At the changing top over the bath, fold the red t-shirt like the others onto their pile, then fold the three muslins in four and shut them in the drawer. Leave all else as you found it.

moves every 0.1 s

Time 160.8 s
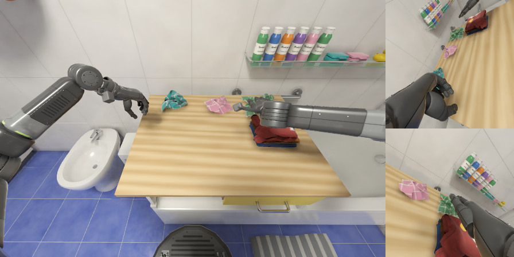C548 R566605358508597525532474591029t555604574i527644597m504654602r482645598l460623585e619544282 L444598359500600500424500435024t515472625i521434625m504434625r488433621l472431609e385569282 E500545

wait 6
Rt502499501i499499501
Rt517483510i498492509m500495505r500499501
Rt522455528i496480518m500485513r502491509l501497504
Rt504426543i496471522m500468520r503483514l504494507
Rt463409542i496472518m500461517r504468521l508488512
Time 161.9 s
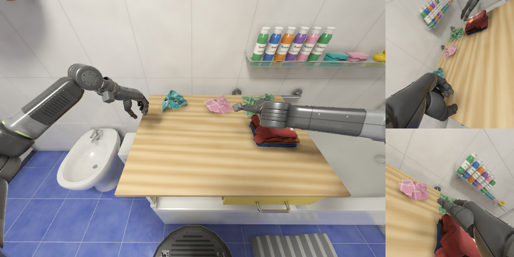C548 R566605358509597525532474591050t577567599i523626614m504638615r484636606l461621588e619544282 L444598359500600500424500435024t515472625i521434625m504434625r488433621l472431609e385569282 E500545

Rt441422524i498481510m500469510r503474515l509487512
Ri499490505m500483504r502481509l507491508
Rt475478497m500494501r501491503
Rl502495504
R500499501t496507501i500495502m500494500r500493501l501493504
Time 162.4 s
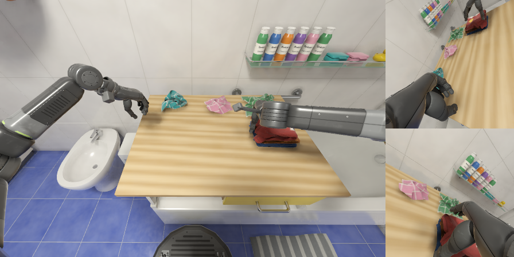C548 R566605358509597525532474591096t518489623i521604625m504607625r487608621l471606601e619544282 L444598359500600500424500435024t515472625i521434625m504434625r488433621l472431609e385569282 E500545

R502499507499502501500t497514501i500491501m500489500r500489500l501491505
R504499516497505501500t498516501i500489500m500488500r500488500l501492504
R506498528496508502500t499512500i500490500m500488500r500489500
R508498536495510503500t500511500i500491499m500488500r500488500l501494503e479496521
R510498539495511503500t500513500i500488500m500488500r500488500l500492503
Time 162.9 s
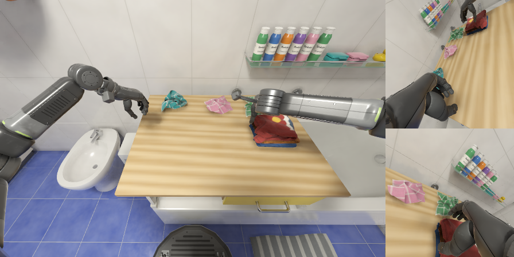C548 R568605367508598520540479589071t515506624i521592626m504592625r487593622l472596606e613543288 L444598359500600500424500435024t515472625i521434625m504434625r488433621l472431609e385569282 E500545

R511497539495511503500t500513500i500489500m500488500r500488500l500487502
R511498537494512503500t500511500i500488500m500488500r500488500l500485501
R512501537494512503500t500509500i500488500m500488500r500488500l500488500
R513507537495511503500t500501500i500498500m500499500r500494500
R514514535496510503500t501514497i500492499m500496499r500495500l500494500
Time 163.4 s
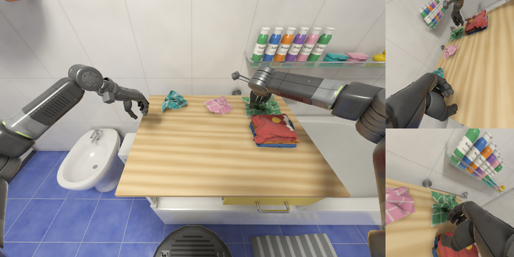C548 R575606388505600506560492580036t515522625i521573625m504573625r487573622l472577609e600546299 L444599359500600500424500435024t515472625i521434625m504434625r488433621l472431609e385569281 E500545

R514523532496510503500t500501500i500496500m500496500r500497500
R512530523497508503500t500508498i500494499m500496499l500496500e466520518
R508534513499505502500t502519494i499487497m500492498
R505530505t500499500i500499500m499500500
R503522500t499492502i500503501m500500501
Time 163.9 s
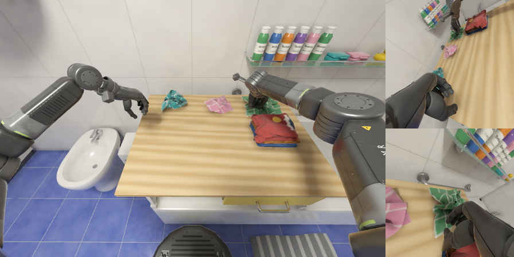C548 R579621398501600501569499572011t517539621i521562623m504567624r487570622l472572609e586555305 L444598359500600500424500435024t515472625i521434625m504434625r488433621l472431609e385569281 E500545

R502513499
hold
R500500499
hold
hold
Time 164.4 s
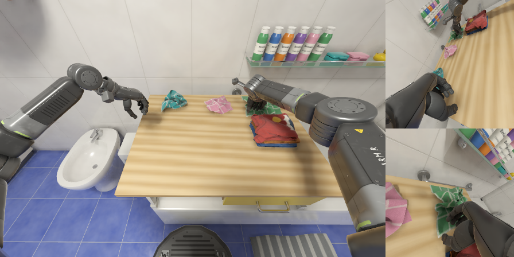C548 R579624398501600501569498573030t515525624i521569625m504570625r487570622l472572609e585557305 L444598359500600500424500435024t515472625i521434625m504434625r488433621l472431609e385569281 E500545

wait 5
R501501498
R500504498
R499507498
R499508499
R499509499
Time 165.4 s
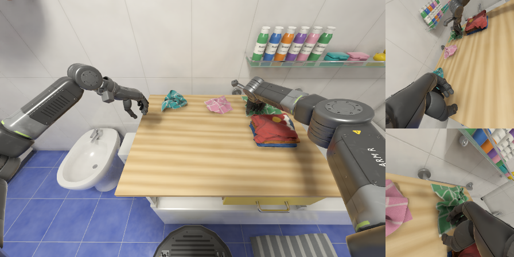C548 R579627398501600501569498572030t515524624i521569625m504570625r487570622l472572609e585558305 L444598359500600500424500435024t515472625i521434625m504434625r488433621l472431609e385569281 E500545

R499509499
R499508499
R499506498
hold
hold
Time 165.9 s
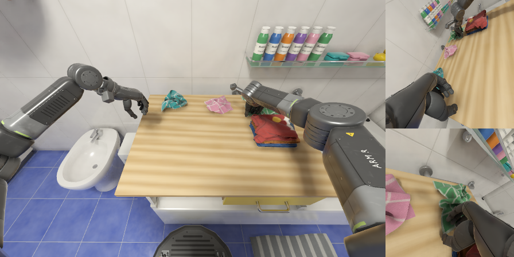C548 R579631398501600501569498573030t515524624i521569625m504570625r487570622l472572609e584561305 L444598359500600500424500435024t515472625i521434625m504434625r488433621l472431609e385569281 E500545

R501499499
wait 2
R500499499
R500500499
R500501499
R501502499
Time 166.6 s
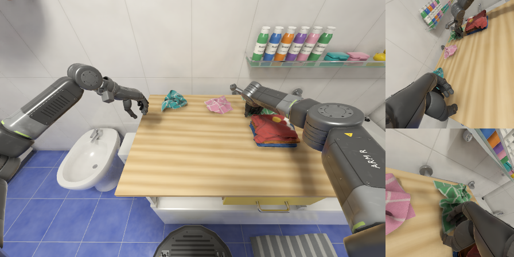C548 R579632398501600501569498572030t515524624i521569625m504570625r487570622l472572609e583561306 L444598359500600500424500435024t515472625i521434625m504434625r488433621l472431609e385569281 E500545

R501502499
R501502499
R500501499
R500501499
R500502498
Rt501500500
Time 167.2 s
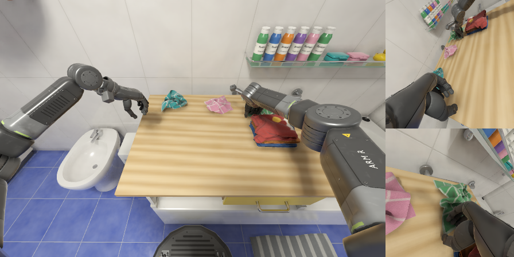C548 R579633398501600501569498572029t514525624i521569625m504570625r487570622l472572609e583562306 L444598359500600500424500435024t515472625i521434625m504434625r488433621l472431609e385569281 E500545

hold
R501502499
hold
Rt501499500
Rm499500500
Rt501502500i500498500m499497500r500497500l500497500
R501502499t501504500i500495500m500495500r500495500l500495500
R501502500r500495500l500495500
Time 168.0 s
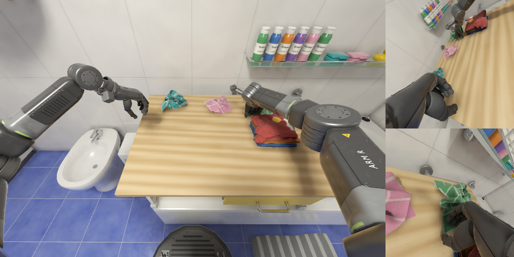C548 R579633398501600501569499572028t514524624i521568625m504567625r487568622l472570609e583562306 L444598359500600500424500435024t515472625i521434625m504434625r488433621l472431609e385569281 E500545

R502502500i500495500m500495500r500495500l501495500
R503502501t500505500i500495500m500495500r500495500l501495500
Ri500495500m500495500r500495500l500495500
R503503500t500505500i500495500m500495500r500495500l500495500
R503503500t500506500i500495500m500495500r500495500l500495500
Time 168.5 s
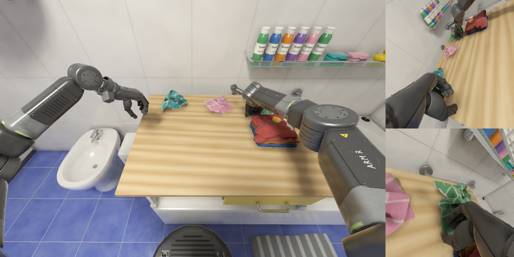C548 R580633399500600501569499572019t514527625i521561625m504560625r487561622l472562609e582563306 L444598359500600500424500435024t515472625i521434625m504434625r488433621l472431609e385569282 E500545

R503502500t501507500i500495500m500495500r500495500l500495500
R504503501t501508500i500495500m500495500r500494500l500495500
Rt501508499i500494500m500495500r500494500l500495500
Rt500509499i500494500m500495500r500494500l500495500
R503502499t500510499i500494499m500495500r500494500l500495500
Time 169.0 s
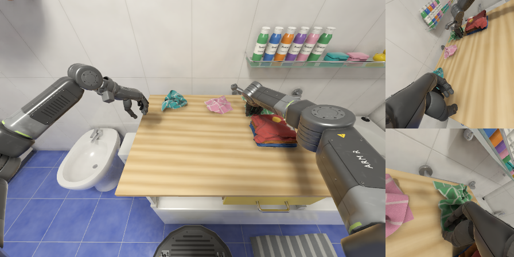C548 R580633400500600501569499573007t515531625i521553626m504553626r487553622l472555609e581563307 L444598359500600500424500435024t515472625i521434625m504434625r488433621l472431609e385569282 E500545

R503502499i500494499m500495500r500495500l500495500
Rt500507500m500496500
Rt500508499
Rt500509499
Rt501510499
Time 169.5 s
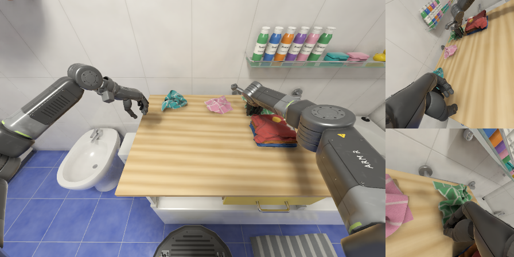C548 R580632400501600501569499573000t514538626i521548625m504547626r487547622l472549609e581563307 L444598359500600500424500435024t515472625i521434625m504434625r488433621l472431609e385569282 E500545

Rt502519493i499491497m501495498
Rt504534483i498483492m501491495
R502501498t507546473i496477487m501488492
R501497498t507543475i496476487m501489493
R501491499t507540477
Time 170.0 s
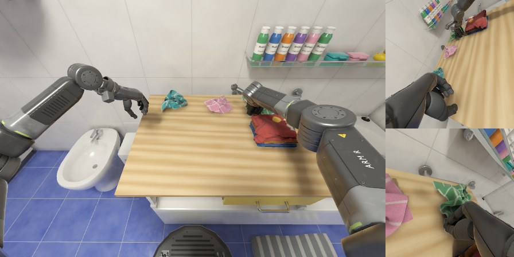C548 R580633400501600501569499573000t514547624i522549625m504546625r487547622l472549609e581563306 L444598359500600500424500435024t515472625i521434625m504434625r488433621l472431609e385569281 E500545

R501484499
R501479500
R502477500
R502477500t501497501i499499499m500502500r500502500l500501500
R502478500500499499500t501495501i499501500m500504500r500504500l500504500
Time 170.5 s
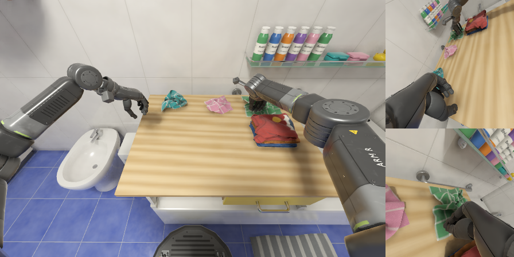C548 R581623400501600501569498572000t514547624i522550626m504547625r487547622l472549609e584558306 L444598359500600500424500435024t515472625i521434625m504434625r488433621l472431609e385569281 E500545

R503478501500498499500
R504479501501497499500t501503499i499496499m500501500
R505478502501497499500t502513495i499491497m500498499
R505479502501497499500t502509496i499493497m500498499
R505481502501497499500t501501499i500498499m500501500
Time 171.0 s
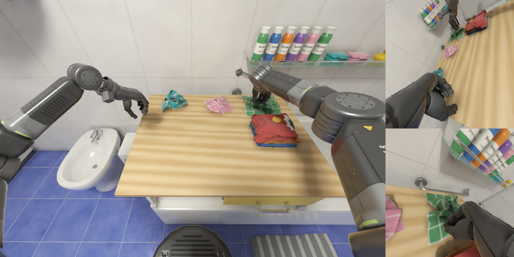C548 R583613402503600503565496576000t514545624i522552626m504549625r487551622l472553609e586553305 L444598359500600500424500435024t515472625i521434625m504434625r488433621l472431609e385569281 E500545

R504486501501498499500t500498499
R503492500t500501499
Rt500502499i499497499
Rt500503499
hold
Ri500497499
hold
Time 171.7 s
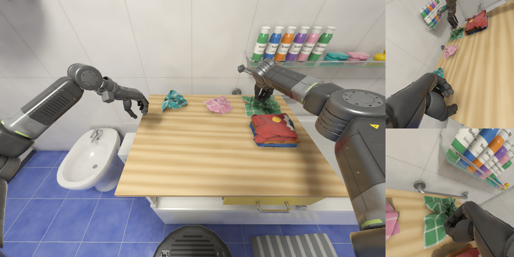C548 R584609402504600503564495577000t514544623i522552626m504550625r487551622l472553609e587552305 L444598359500600500424500435024t515472625i521434625m504434625r488433621l472431609e385569281 E500545

R499502498t500496500i500503500m500506501r500506500l500505501
R498505498500500501500t500484501i501514502m499515501r500511500l499511501e497499501
R496510497499501502500t500477501i501518501m499519501r500522501l500519500e494501503
R495513496498502502500i500518499m500513499r500516500l500513500e492506503
R495517496497503503500m501510500r500511499
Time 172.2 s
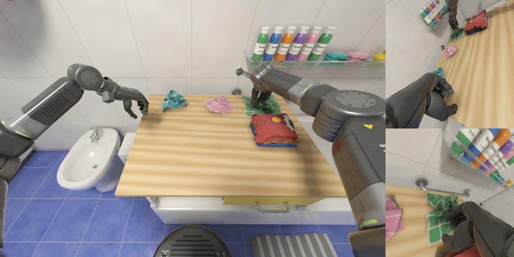C548 R582614402502600501565498576031t514523624i522570626m503568625r487571622l472570610e586553306 L444598359500600500424500435024t515472625i521434625m504434625r488433621l472431609e385569281 E500545

R497517496498503503500i499505499l501505499
R498518497498503502500t501499500
R499518498498502502500m500501500
R499518499t501501500i499499500
R500517499l500501500
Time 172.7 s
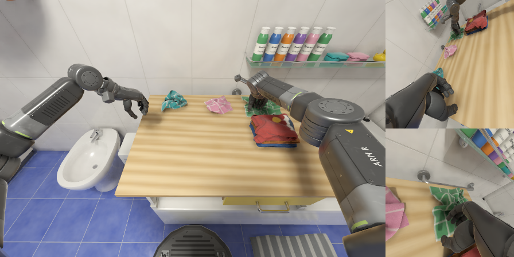C548 R581624401498600498568503573036t515521624i521573626m504572626r487573621l472574609e581559307 L444598359500600500424500435024t515472625i521434625m504434625r488433621l472431609e385569281 E500545

R500517498
R501516498
R500513498
R500508499
hold
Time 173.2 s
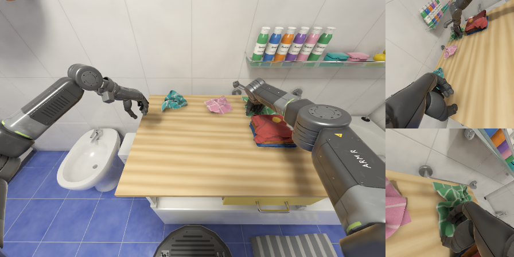C548 R581631401498600498568503573035t515522624i521572626m504572626r487573621l472575609e579563307 L444598359500600500424500435024t515472625i521434625m504434625r488433621l472431609e385569281 E500545

hold
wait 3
R501500499
R501501499
R500503498
R500503498
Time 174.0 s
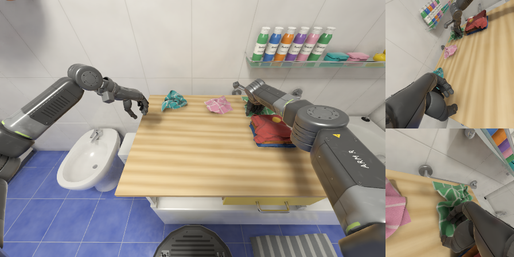C548 R581632401498600498568503573035t515522624i521572626m504572626r487573621l472575609e578564307 L444598359500600500424500435024t515472625i521434625m504434625r488433621l472431609e385569281 E500545

R500503498
R500502499
R500503498
R500504498
Rm500501500
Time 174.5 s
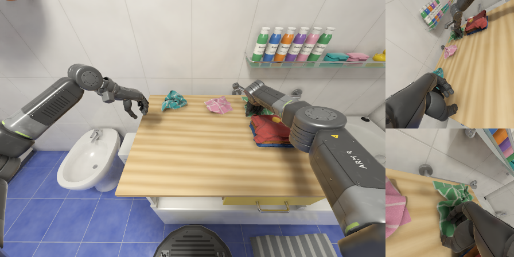C548 R582633401498600499568502573035t515522624i521572625m504572625r487573621l472575609e577565307 L444598359500600500424500435024t515472625i521434625m504434625r488433621l472431609e385569281 E500545

hold
Ri501501500
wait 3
Rm500502500
R501504499500500500500i500502501m500502501
R502504500500501500500
R503503500
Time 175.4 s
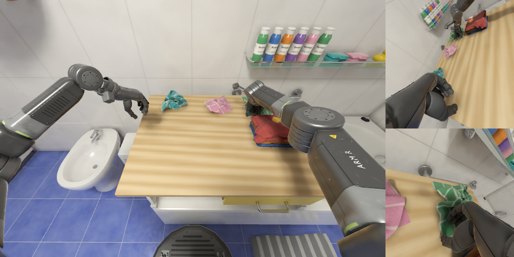C548 R582633402499600500569501573034t515522624i521570625m504572625r487573621l472575609e576565308 L444598359500600500424500435024t515472625i521434625m504434625r488433621l472431609e385569282 E500545

Ri500504501
R502504498500500500500m500502501
Ri501505500
R502504498499500500500
hold
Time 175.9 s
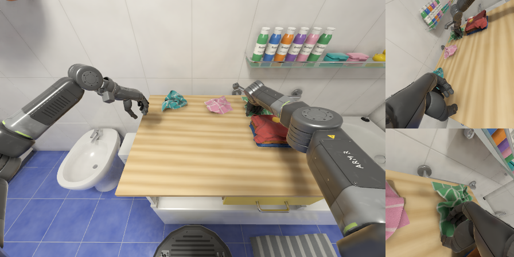C548 R582633402500600500569500573035t515521624i521573625m504571625r487573621l472575609e576565308 L444598359500600500424500435024t515472625i521434625m504434625r488433621l472431609e385569282 E500545

Ri500503501m500503501
R501503497
hold
Rm500503501
Rt500503500i500498500m500498500r500498500l500497500
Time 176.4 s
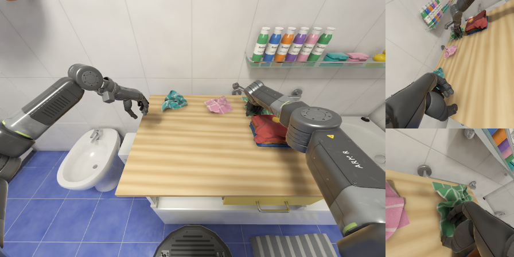C548 R582633402500600500569500573036t515522624i521573626m504573625r487573621l472575609e576565308 L444598359500600500424500435024t515472625i521434625m504434625r488433621l472431609e385569282 E500545

Rt500505500i500495500m500495500r500496500l500495500
R502504498r500496500l500495500
Rt500504500i500494500m500495500r500496500l500495500
Rt500504500i500494500m500495500r500496500l500495500
Rm500495500r500496500l500495500
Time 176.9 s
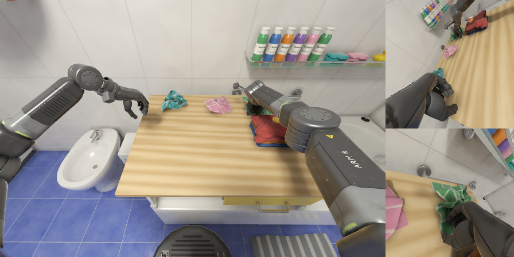C548 R583633403500600500569500573023t515528624i521567626m504565625r487566621l472567609e575565308 L444598359500600500424500435024t515472625i521434625m504434625r488433621l472431609e385569281 E500545

Rt500504500i500494500m500495500r500496500l500495500
Rt500504500i500494500m500495500r500496500l500495500
Rt500504500i500494500m500495500r500496500l500495500
Rt500504500i500494500m500495500r500496500l500495500
Rt500504500i500494500m500495500r500496500l501495500
